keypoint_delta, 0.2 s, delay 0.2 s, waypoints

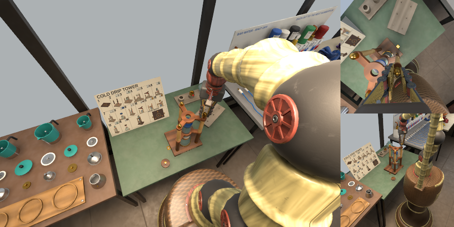R 169 614 435, 0 100 0, 95 0 -31, 18. Base. Head -23 55. Camera 962, 0 82 57, 100 0 0

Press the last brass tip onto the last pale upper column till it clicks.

R501501501516501495482501506 B500499500 E495501
